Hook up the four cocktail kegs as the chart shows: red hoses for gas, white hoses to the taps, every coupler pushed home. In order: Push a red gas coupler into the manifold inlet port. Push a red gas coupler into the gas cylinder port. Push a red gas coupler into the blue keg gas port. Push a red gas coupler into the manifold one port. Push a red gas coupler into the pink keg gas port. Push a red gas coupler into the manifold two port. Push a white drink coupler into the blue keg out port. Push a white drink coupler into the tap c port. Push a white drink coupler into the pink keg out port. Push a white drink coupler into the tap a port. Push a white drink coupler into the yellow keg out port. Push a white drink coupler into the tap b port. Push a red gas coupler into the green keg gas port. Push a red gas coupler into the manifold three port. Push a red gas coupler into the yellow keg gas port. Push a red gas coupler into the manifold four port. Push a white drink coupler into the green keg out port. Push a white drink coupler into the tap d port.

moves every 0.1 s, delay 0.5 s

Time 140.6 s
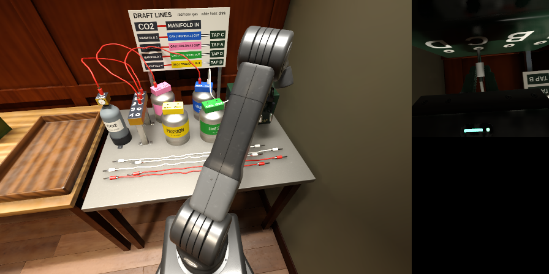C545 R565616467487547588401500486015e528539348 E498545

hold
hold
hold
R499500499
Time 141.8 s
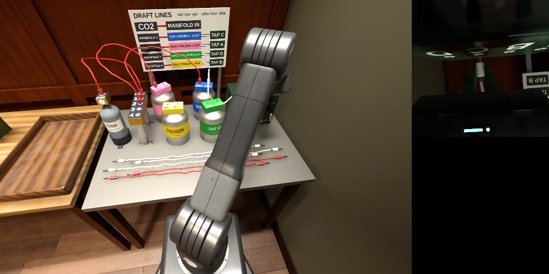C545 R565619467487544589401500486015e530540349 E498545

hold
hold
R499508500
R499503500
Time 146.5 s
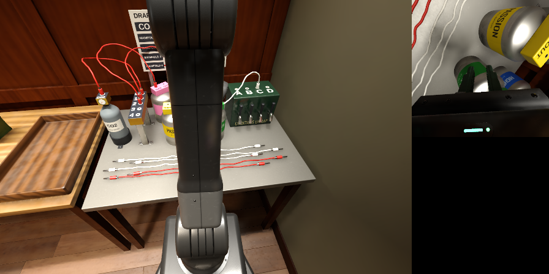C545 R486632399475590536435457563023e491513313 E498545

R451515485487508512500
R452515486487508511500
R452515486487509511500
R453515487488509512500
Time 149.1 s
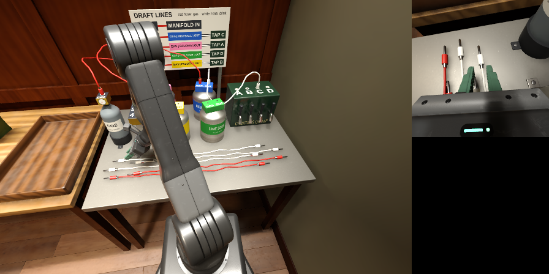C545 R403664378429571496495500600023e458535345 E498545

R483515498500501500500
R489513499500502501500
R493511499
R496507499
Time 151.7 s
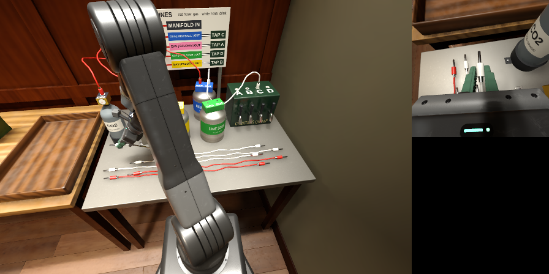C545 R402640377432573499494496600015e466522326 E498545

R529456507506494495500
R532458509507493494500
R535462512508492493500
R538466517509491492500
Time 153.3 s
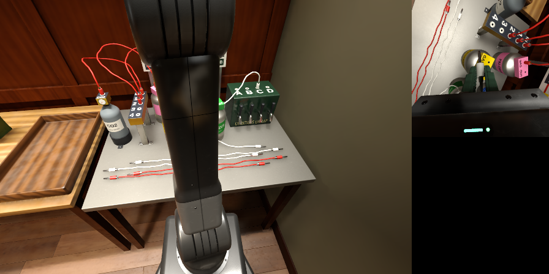C545 R464585404466592517439465571015e488511303 E498545

R514495530512489490500
R505496533512490490500
R492498537512490490500
R480499539512489490500
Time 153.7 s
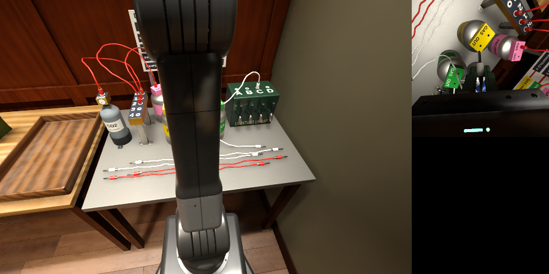C545 R479580416476593528423464553015e489512307 E498545

R471501540511490491500
R465503539510491492500
R462506536510491492500
R460508534510491492500
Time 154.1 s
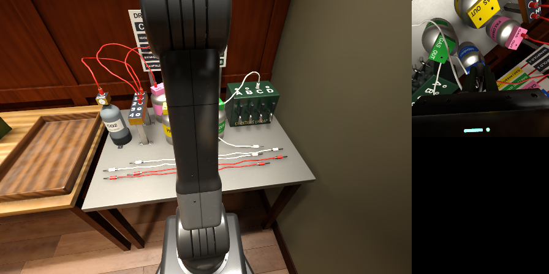C545 R482579431484590541411469533015e488514315 E498545

R459512531510491493500
R460517529510491493500
R462523526510491492500
R464528523511490492500
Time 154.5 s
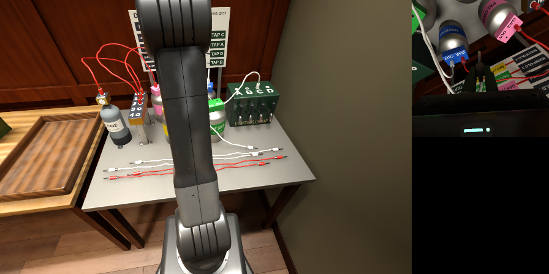C545 R467581448489585552404478515015e481519326 E498545

R468532517511490492500
R474533512509492493500
R484531507505495497500
R492527504502498499500
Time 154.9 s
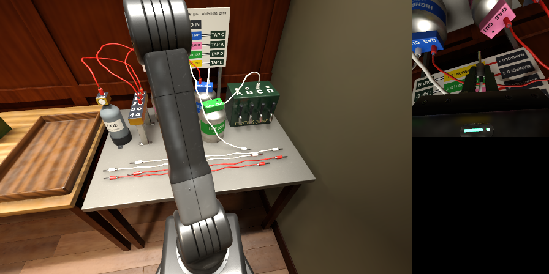C545 R450589462491578562401489499015e472525336 E498545

R498515501
hold
hold
hold
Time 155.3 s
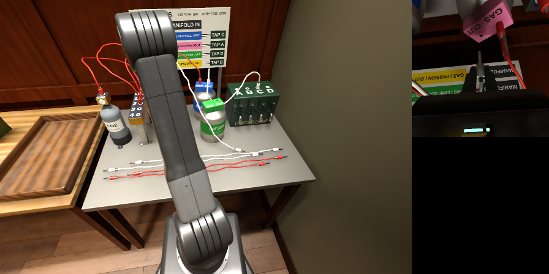C545 R438603468490571570401500486015e466531343 E498545

hold
R502504500
R502509501
R502509501
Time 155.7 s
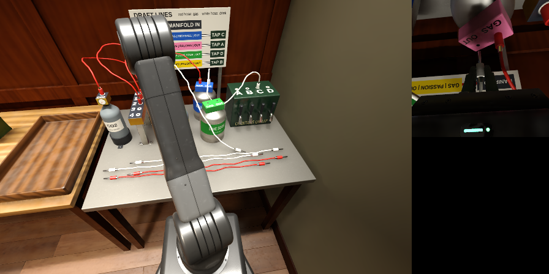C545 R437607469490570571401500486015e465533344 E498545

R501507500
R501506498
R500507498501500500500
hold
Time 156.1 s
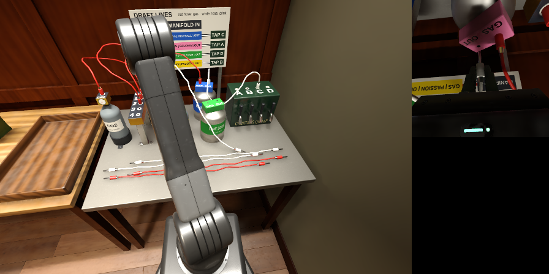C545 R438609469490570570401500486015e465533345 E498545

R501501499
hold
hold
R501506499
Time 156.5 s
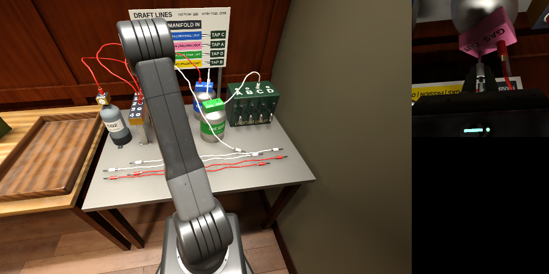C545 R438612469490570571401500486015e464534346 E498545

R501513499
R501517499
R501517499
R501519499
R501520499
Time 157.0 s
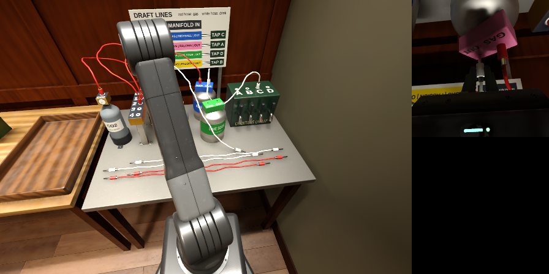C545 R438614469490570571401500486015e464535347 E498545

R501514499
hold
hold
hold
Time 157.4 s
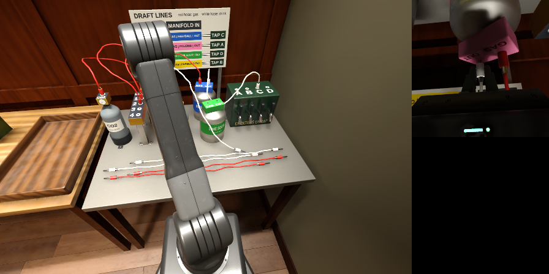C545 R437618470490568572401500486015e463536349 E498545

R501508499
R501503499
R501500499
R501499499
R501498498
hold
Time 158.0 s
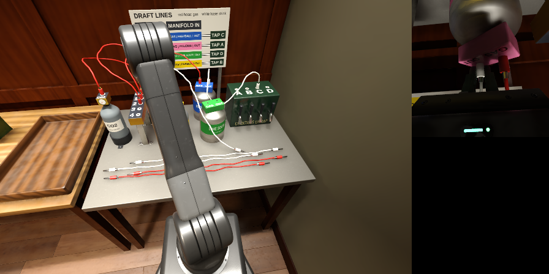C545 R437619470490568573401500486015e463536349 E498545

hold
R501498498500500500511
hold
hold
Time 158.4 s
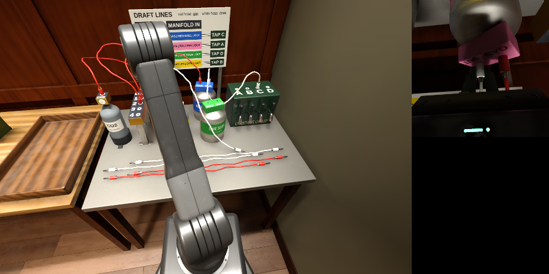C545 R438619469490569571401500486015e464536348 E498545

hold
R501500499
hold
hold
hold
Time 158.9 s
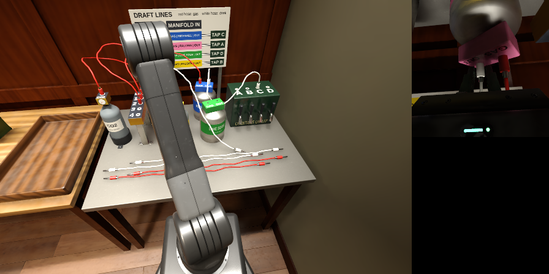C545 R438618469490569571401500486026e464536348 E498545

R502492492
R503484485
R506470481
R509459482499499499500
R512454490496495495500
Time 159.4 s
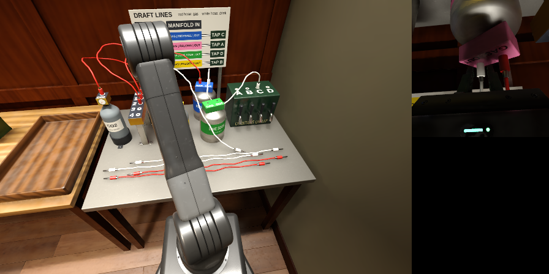C545 R438619469490570571401500486026e464536348 E498545

R514456497493490490500
R516465498491487488500
R518475493491487489506
R521488484492488489500
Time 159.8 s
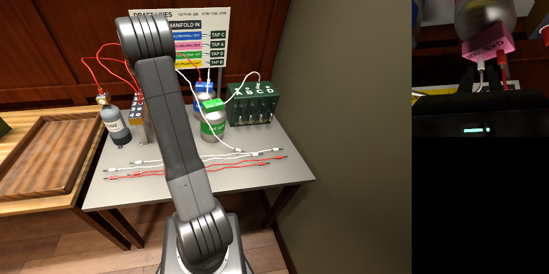C545 R439609463490570571401500486026e467529339 E498545

R522501475492488488500
R524512467492488488500
R525519462492488488500
R525523460492488488500
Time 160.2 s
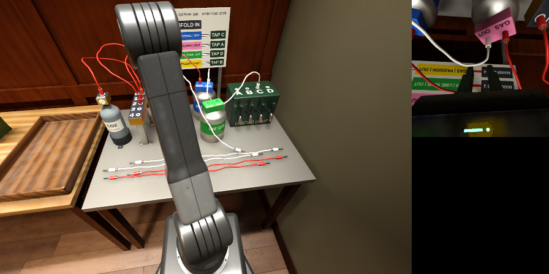C545 R446592461490578562405512470026e471526336 E498545

R525525460492488488500
R526525462492488488500
R527525463491488488500
R527525464491489488500
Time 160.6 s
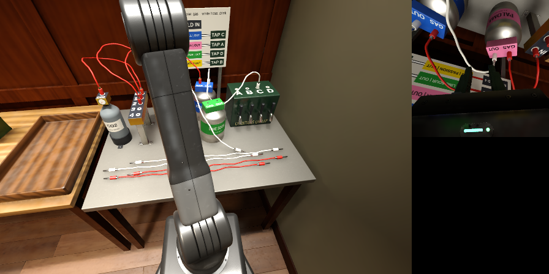C545 R456594449494586550416523451032e475521330 E498545

R526525464492489488500
R526526464492488488500
R527526465492488489500
R528527465492488489500
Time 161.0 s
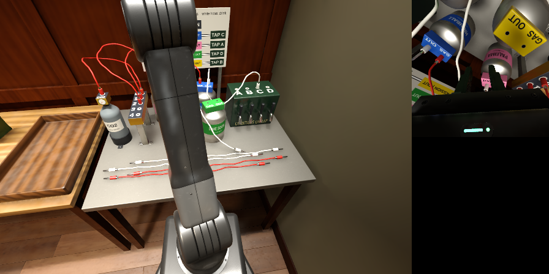C545 R467606432502592539432530433032e479518324 E498545

R529528465491488488500
R529529465491488488500
R530529464492488488500
R531528465492488488500
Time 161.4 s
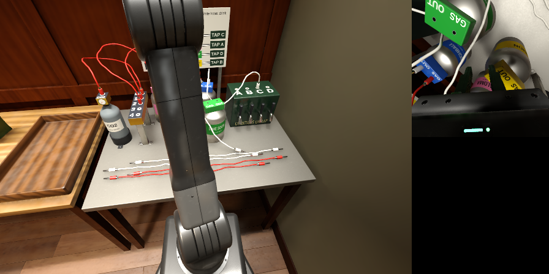C545 R478617417513595529452532418032e481516320 E498545

R532528467492488488500
R533529472492488488500
R532529478492488488500
R530528487492488488500
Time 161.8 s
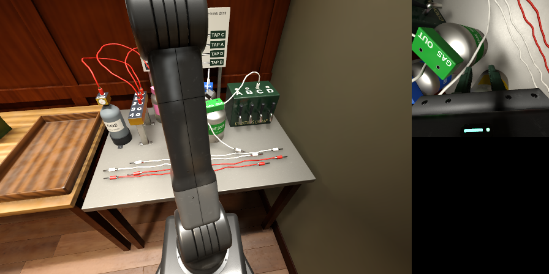C545 R491630402525595520473527407032e482516319 E498545

R529529496492488488500
R529529505492488489500
R528529510493489489500
R526527512496492493500
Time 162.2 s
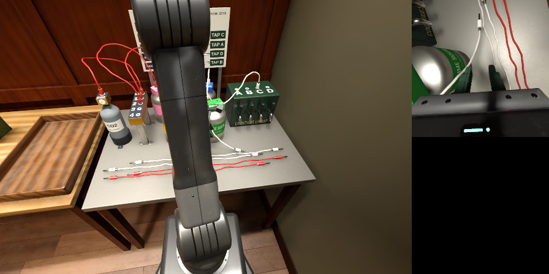C545 R505643388539591515496518402032e483518326 E498545

R524524511498496497500
R515513505
R504504501
hold
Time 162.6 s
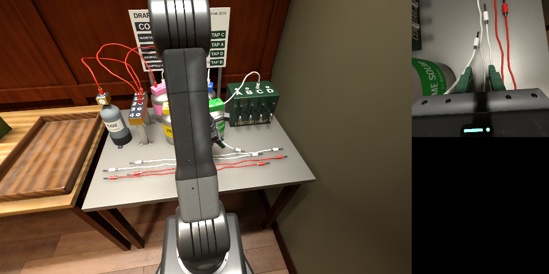C545 R518656388552585512516504401032e485527343 E498545

R500499500
R502500500500500499495
R511506501
R520513502
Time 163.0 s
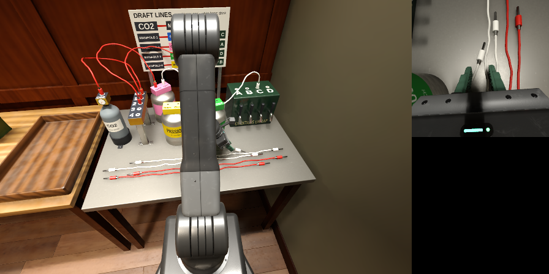C545 R526665391555582512522500402032e490533350 E498545

R521515501501500500500
R515514501
R510512500
R507509500
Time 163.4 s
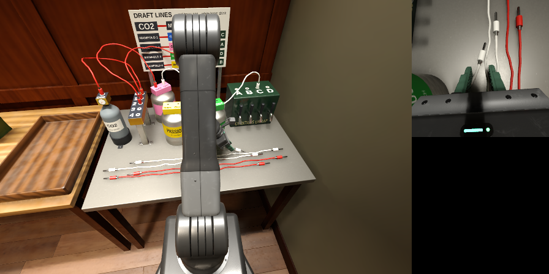C545 R527665392556582512522500402030e492534352 E498545

R504505500
hold
hold
R500500499500500500473
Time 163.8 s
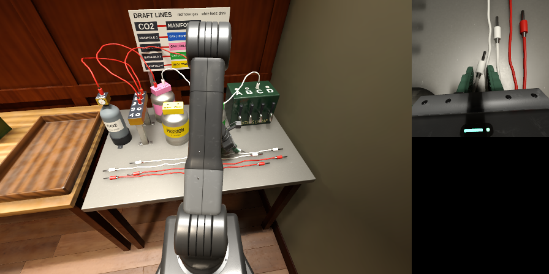C545 R535672393556582513522500402027e498539357 E498545

hold
hold
hold
hold
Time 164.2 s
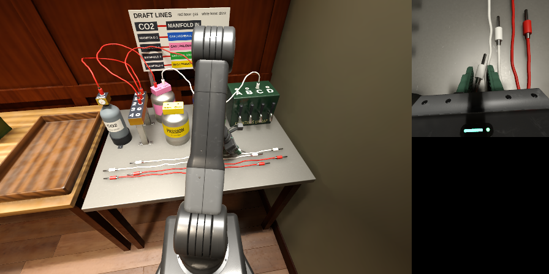C545 R537674393556582513522500402027e500540358 E498545

hold
hold
hold
hold
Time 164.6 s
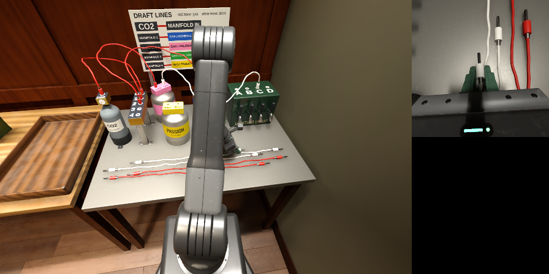C545 R537674393556582513522500402015e500540358 E498545

hold
hold
hold
hold
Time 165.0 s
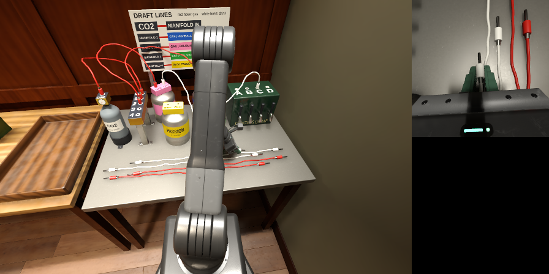C545 R537674393556582513522500402015e500540358 E498545

hold
R499485499
R499468497
R499456494502503502500
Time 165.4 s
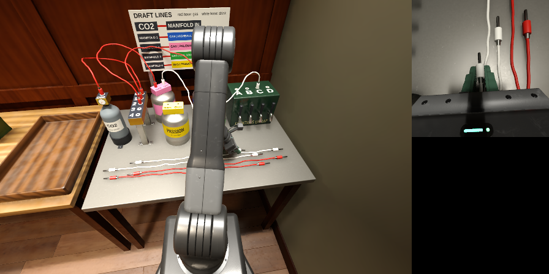C545 R537674393556582513522500402015e500540358 E498545

R499450493503506504500
R498447493504508506500
R497447494505509507500
R495447496506510508500
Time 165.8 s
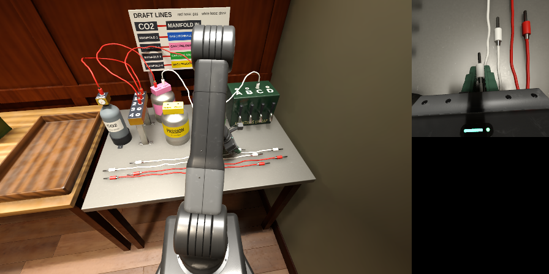C545 R536669393556582513522500402015e498535352 E498545

R493447499506510509500
R492448503505510509500
R491448507505510508500
R490448510506510508500
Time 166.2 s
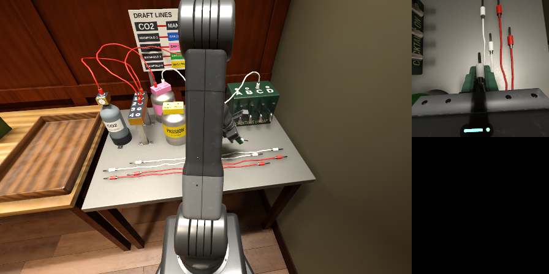C545 R536650391552584513514506401015e495524337 E498545

R490448512506510509500
R490449514506510509500
R489449514506510508500
R489449514505510508500
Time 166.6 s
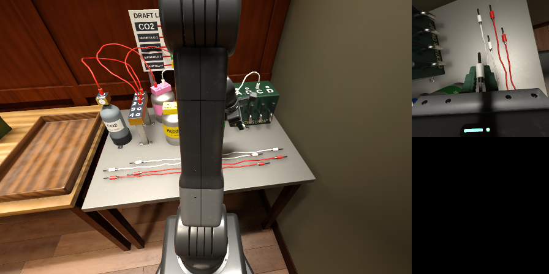C545 R533624391541590513496517401015e493513312 E498545

R489449514506510509500
R489450516507511510500
R489452516507512510500
R490459518507512511500
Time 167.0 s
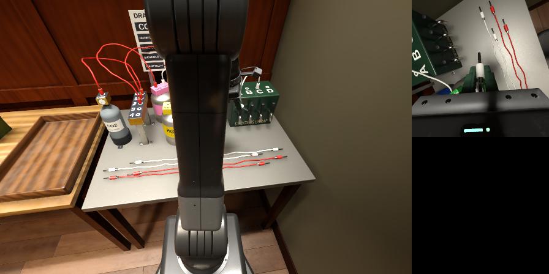C545 R528601397532593517478524405015e493511303 E498545

R491467521508512511500
R493481524508513511500
R495494525508513511500
R496507527508513511500
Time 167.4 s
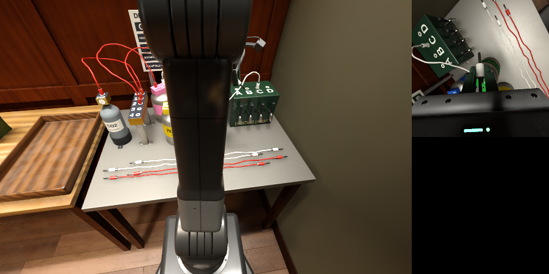C545 R524582402523595521462528412015e493511301 E498545

R497516529508513511500
R498524530508512511500
R499529530508512511500
R501534531508513511500
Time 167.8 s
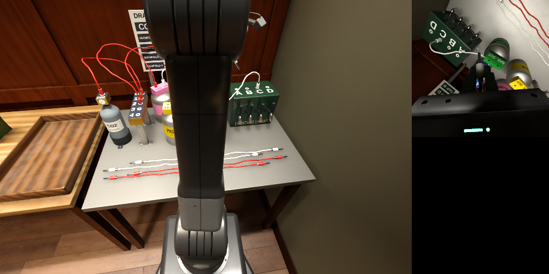C545 R520567413510595529439529427015e494512307 E498545

R504536532508513511500
R509535533509512511500
R514533534509513511500
R521530536508513510500
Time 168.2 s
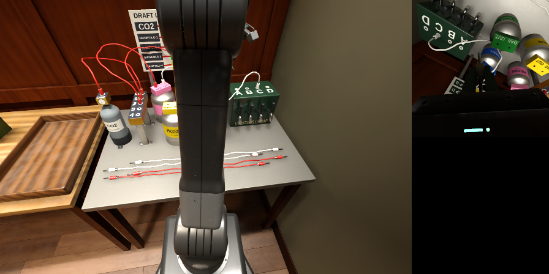C545 R519576427501592539421524443015e495514316 E498545

R526526536508512510500
R528524533508512510500
R527523528508511509500
R519523520505507506500
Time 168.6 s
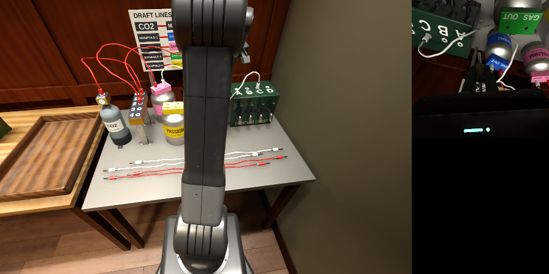C545 R521591441494586550408515463015e499519328 E498545

R511521511
R505512504
R501504500
hold
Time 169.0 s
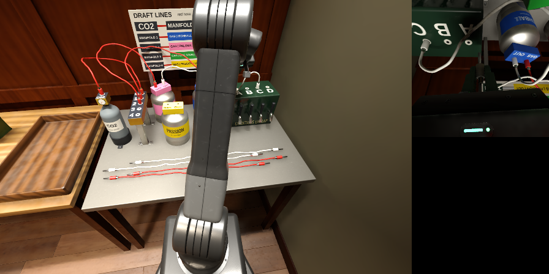C545 R532603457491579561402503482015e505527341 E498545

hold
hold
hold
R498499499
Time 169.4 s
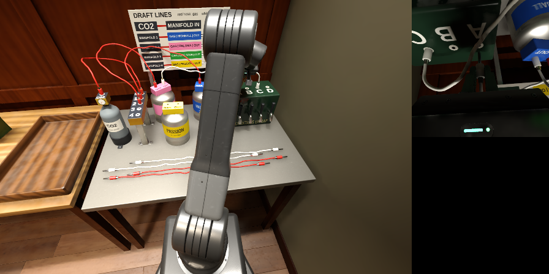C545 R537611462491577563401500486015e507530345 E498545

hold
R498498498
hold
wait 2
R500504502
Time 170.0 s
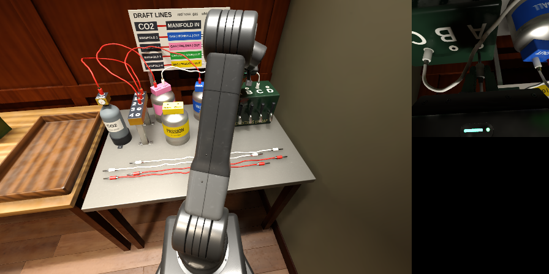C545 R537611462491577563401500486015e507530345 E498545

R500509504
R500509503
R500506500
R500505498
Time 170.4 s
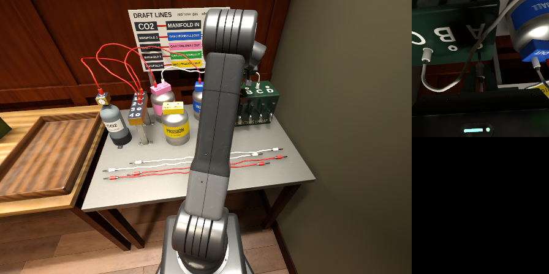C545 R536611462491577563401500486015e507530345 E498545

R499506499
R499507500499500499500
R499507500498500499500
R500503500498500500500
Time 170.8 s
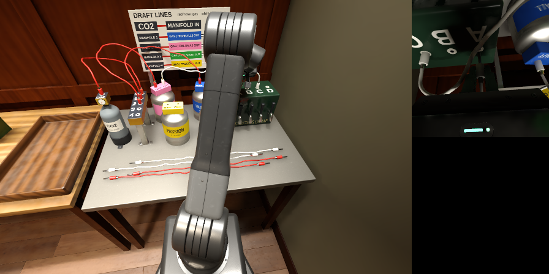C545 R537615463491577563401500486015e508532347 E498545

hold
R500499499
hold
R499501499
